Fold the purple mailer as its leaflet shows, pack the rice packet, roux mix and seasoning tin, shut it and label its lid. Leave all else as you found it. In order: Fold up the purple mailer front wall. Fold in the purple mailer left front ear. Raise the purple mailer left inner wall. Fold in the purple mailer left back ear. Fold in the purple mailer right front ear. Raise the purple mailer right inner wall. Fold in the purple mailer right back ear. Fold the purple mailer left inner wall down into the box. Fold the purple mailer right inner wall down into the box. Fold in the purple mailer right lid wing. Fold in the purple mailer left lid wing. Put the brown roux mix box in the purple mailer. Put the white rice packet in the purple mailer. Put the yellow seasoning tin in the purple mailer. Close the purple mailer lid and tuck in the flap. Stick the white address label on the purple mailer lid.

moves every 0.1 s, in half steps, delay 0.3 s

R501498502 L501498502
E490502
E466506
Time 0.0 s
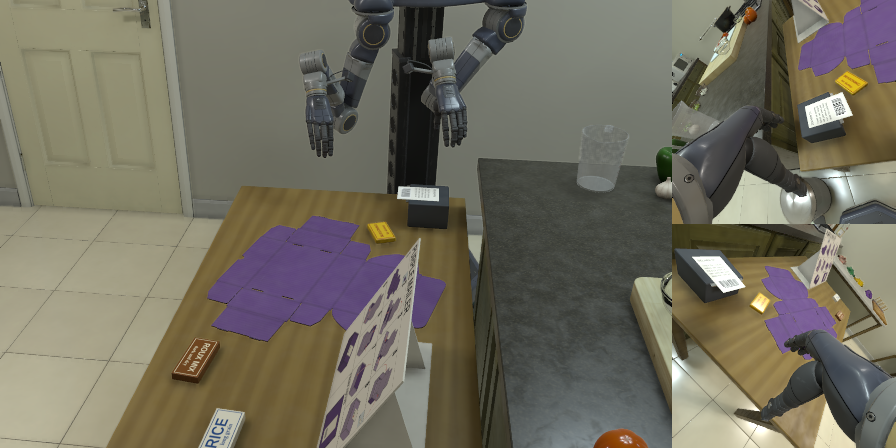C530 R494718736500600500518500402096t515488623i521606624m504606625r487607622l472604602e505724807 L577706727500600500482500598096t515512623i521394624m504394625r487393622l472396602e585709807

L503500503 E432512
E401517
E382521
E379521
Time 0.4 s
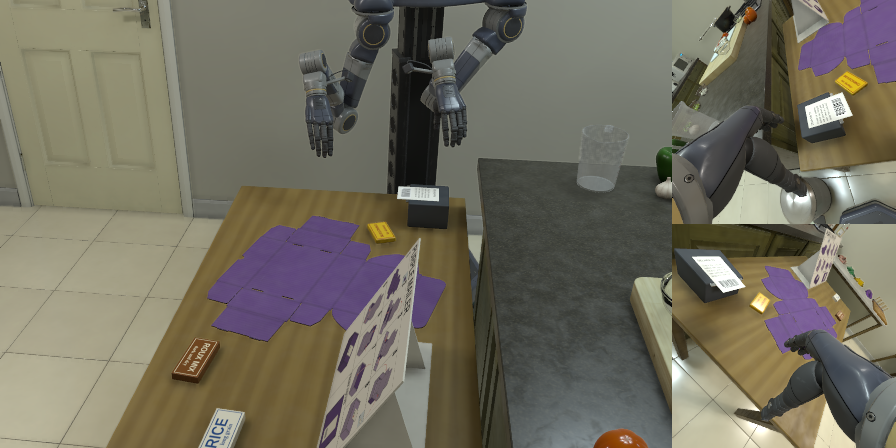C530 R494718736500600500518500402096t515488623i521606624m504606625r487607622l472604602e505724807 L577706727500600500482500598096t515512623i521394624m504394625r487393622l472396602e584709807

E393519
E422514
hold
hold
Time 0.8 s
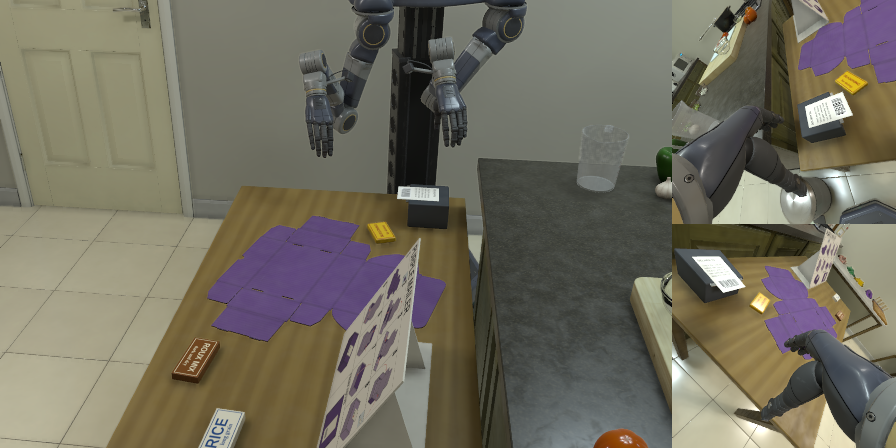C530 R494718736500600500518500402096t515488623i521606624m504606625r487607622l472604602e505724807 L577706727500600500482500598096t515512623i521394624m504394625r487393622l472396602e585709807

hold
hold
hold
hold
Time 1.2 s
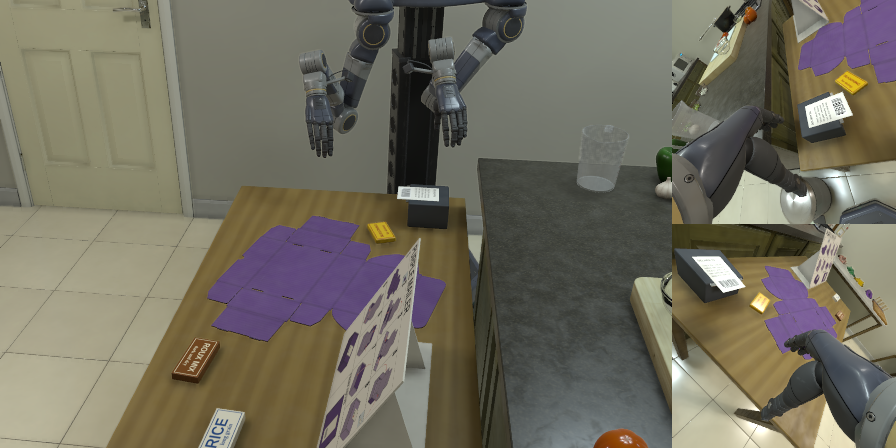C530 R494718736500600500518500402096t515488623i521606624m504606625r487607622l472604602e505724807 L577706727500600500482500598096t515512623i521394624m504394625r487393622l472396602e585709807

hold
E505499
E524497
E553493
E586489
E615486
E636483
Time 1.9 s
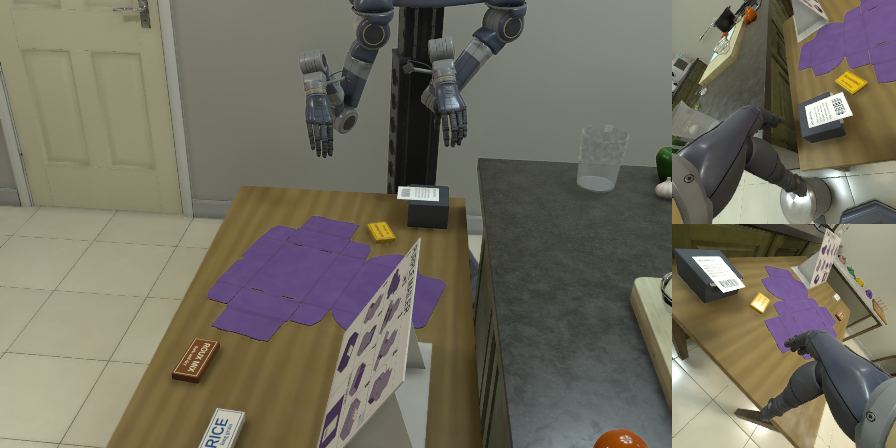C530 R494718736500600500518500402096t515488623i521606624m504606625r487607622l472604602e505724807 L577706727500600500482500598096t515512623i521394624m504394625r487393622l472396602e585709807

E648482
E648481
E637483
E615485
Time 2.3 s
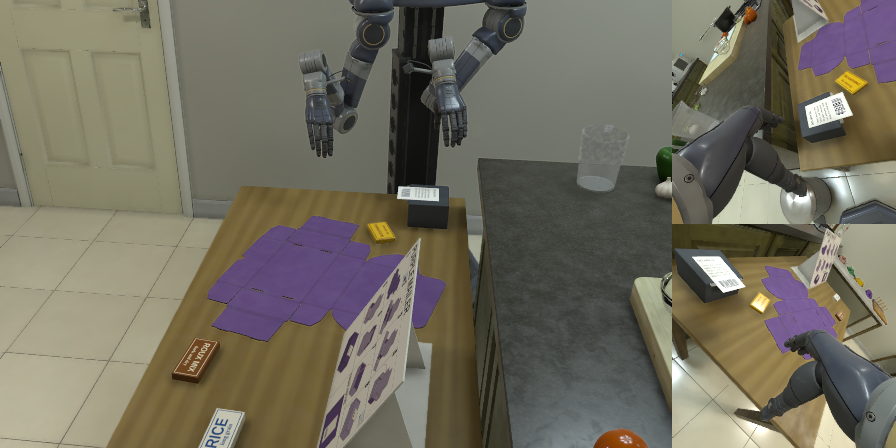C530 R494718736500600500518500402096t515488623i521606624m504606625r487607622l472604602e505724807 L577706727500600500482500598096t515512623i521394624m504394625r487393622l472396602e585709807

E585489
E550494
hold
hold
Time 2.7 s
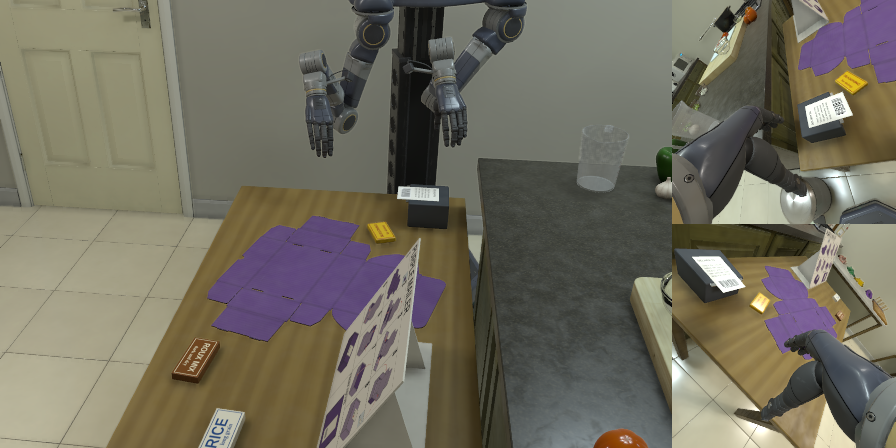C530 R494718736500600500518500402096t515488623i521606624m504606625r487607622l472604602e505724807 L577706727500600500482500598096t515512623i521394624m504394625r487393622l472396602e585709807

hold
hold
hold
hold
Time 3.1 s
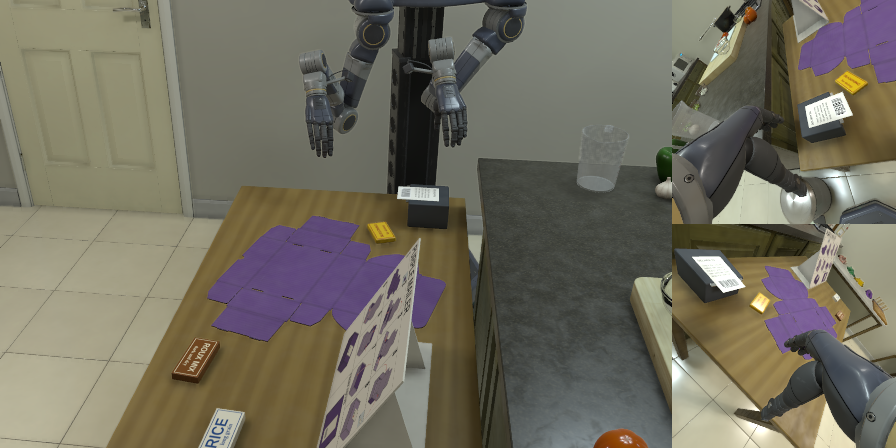C530 R494718736500600500518500402096t515488623i521606624m504606625r487607622l472604602e505724807 L577706727500600500482500598096t515512623i521394624m504394625r487393622l472396602e585709807

hold
B499497500
B498491500
B497484500
B496478500
B494472500
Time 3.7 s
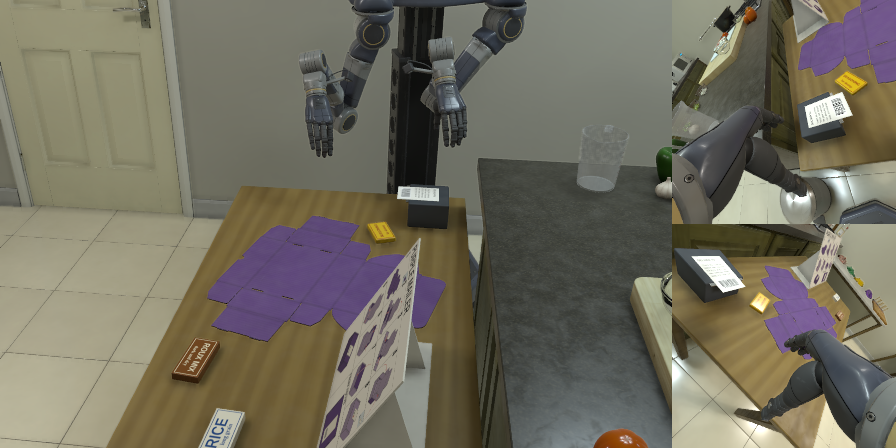C530 R493718736500600500518500402096t515488623i521606624m504606625r487607622l472604602e504724807 L577706727500600500482500598096t515512623i521394624m504394625r487393622l472396602e584709807

R500500502 B493466500
B492460500
B491456500
B490451500
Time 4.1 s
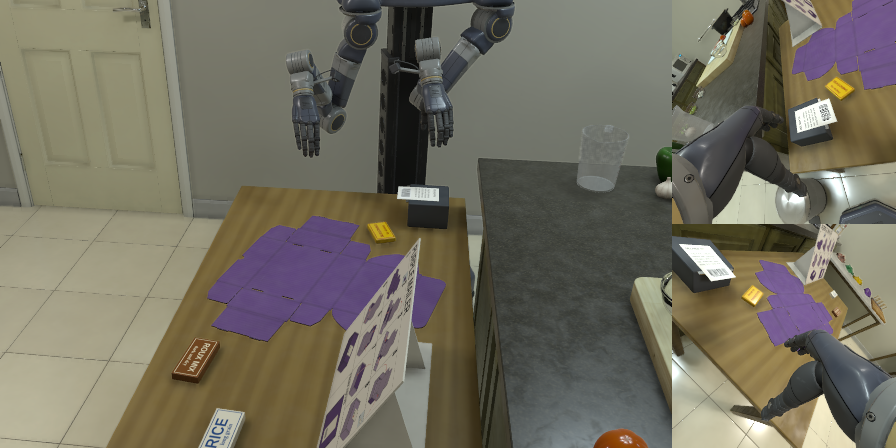C530 R482718736500600500518500402096t515488623i521606624m504606625r487607622l472604602e495724807 L565706727500600500482500598096t515512623i521394624m504394625r487393622l472396602e575709807

B489447500
B488444500
B487441500
B487438500
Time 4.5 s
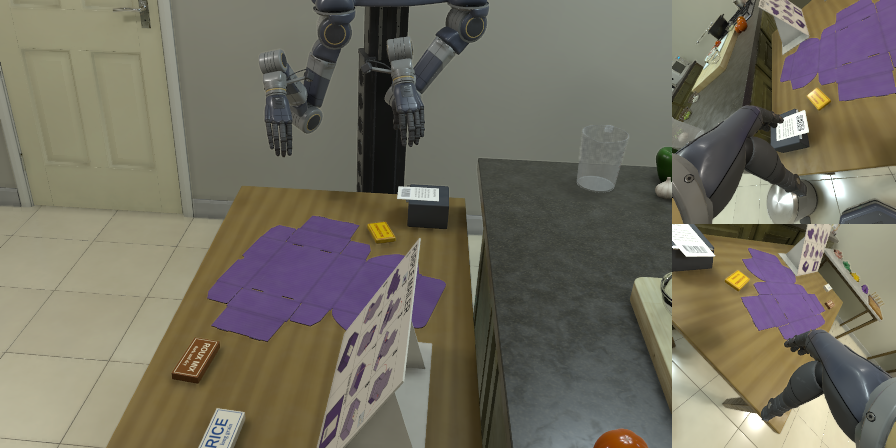C530 R462718737500600500518500402096t515488623i521606624m504606625r487607622l472604602e476724808 L545706728500600500482500598096t515512623i521394624m504394625r487393622l472396602e555709808

B487436500
B487435499
B487435499
B487435500
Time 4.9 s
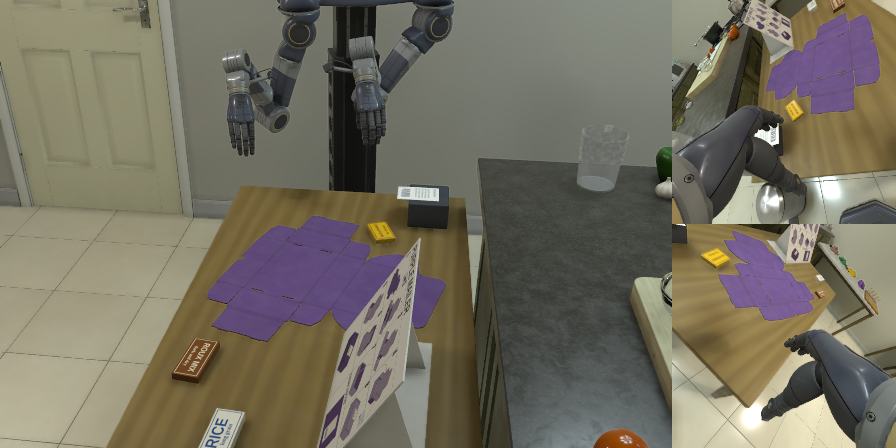C530 R435718738500600500518500402096t515488623i521606624m504606625r487607622l472604602e449724809 L517706729500600500482500598096t515512623i521394624m504394625r487393622l472396602e529709809

B487435500
B487437500
B487439500
B487441500
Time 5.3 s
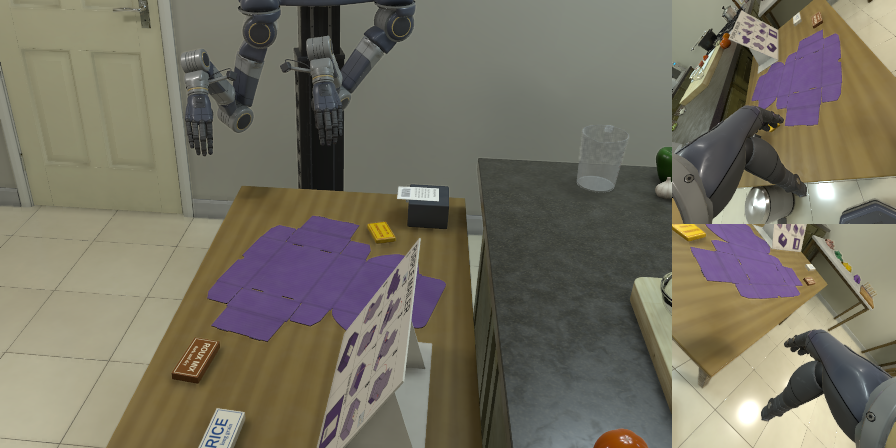C530 R405718739500600500518500402096t515488623i521606624m504606625r487607622l472604602e420724810 L488706729500600500482500598096t515512623i521394624m504394625r487393622l472396602e499709809

B488445500
B490449500
B491453500
B491457500
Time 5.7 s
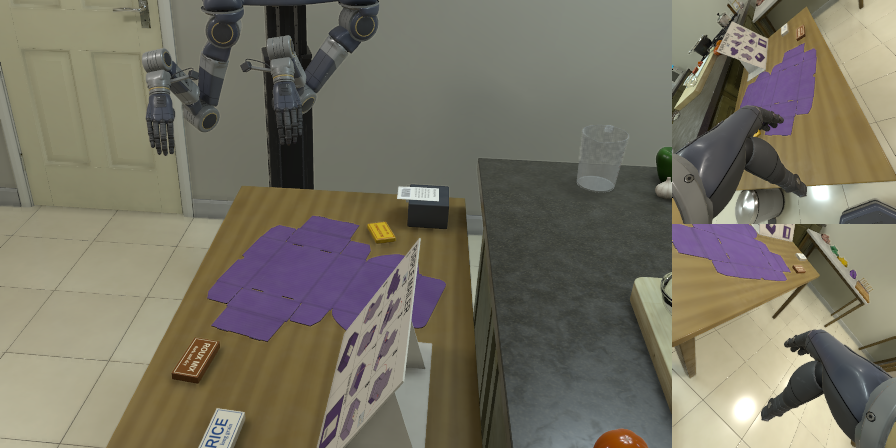C530 R377718740500600500518500402096t515488623i521606624m504606625r487607622l472604602e392724810 L460706730500600500483500598096t515512623i521394624m504394625r487393622l472396602e471709810

B492463500
B493468500
B495474500
B496480500
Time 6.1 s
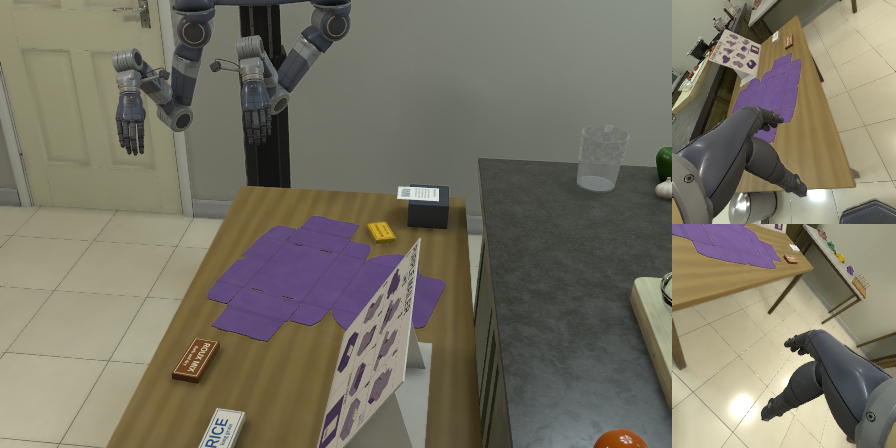C530 R357718740500600500518500402096t515488623i521606624m504606625r487607622l472604602e370724811 L440707730500600500482500598096t515512623i521394624m504394625r487393622l472396602e450709811

B497487500
B499493500
B500497502
B500494508
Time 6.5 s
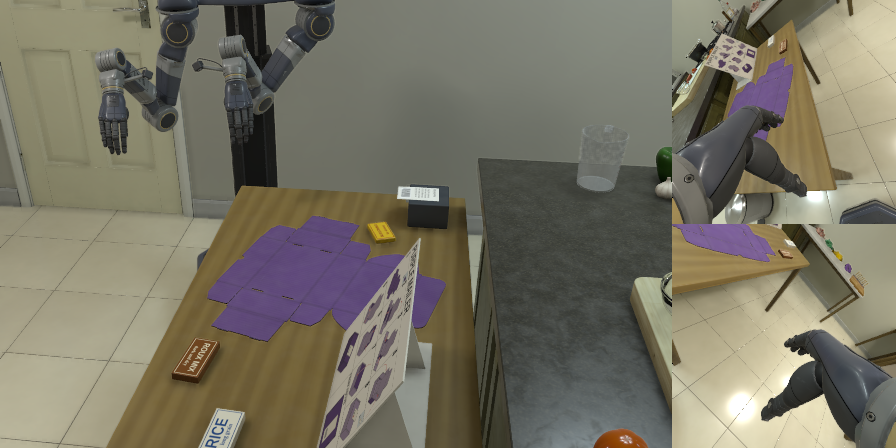C530 R346718740500600500518500402096t515488623i521606624m504606625r487607622l472604602e358724811 L429706731500600500483500598096t515512623i521394624m504394625r487393622l472396602e438709811

B500486516
B501478525
B501471533
B502465541
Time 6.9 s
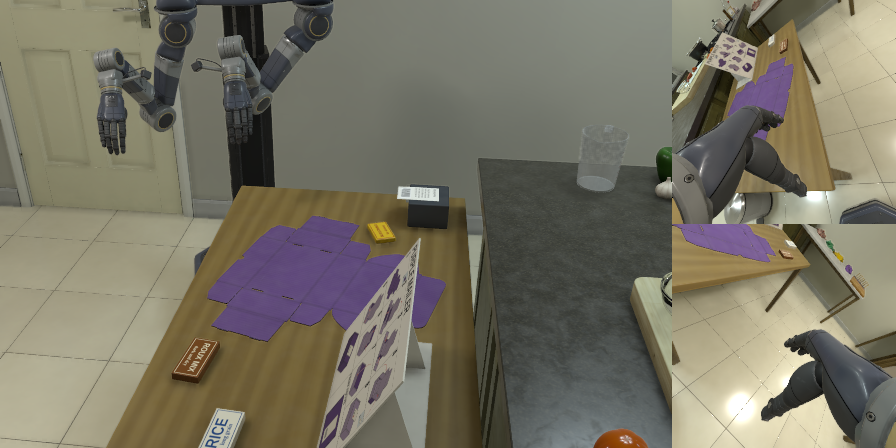C530 R346718739499600500520500402096t515488623i521606624m504606625r487607622l472604602e356724810 L429706731500600500481500598096t515512623i521394624m504394625r487393622l472396602e435709811

B502459548
B503454555
B504449560
B504445565
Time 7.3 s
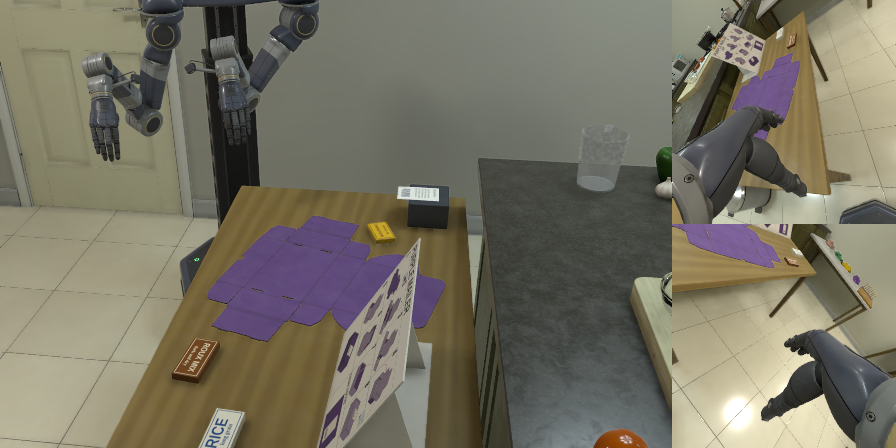C530 R343718727500600500530500405096t515488623i521606624m504606625r487607622l472604602e347724801 L427706728500600500470500596096t515512623i521394624m504394625r487393622l472396602e426709809

B504441569
B505439572
B506437574
B506436576
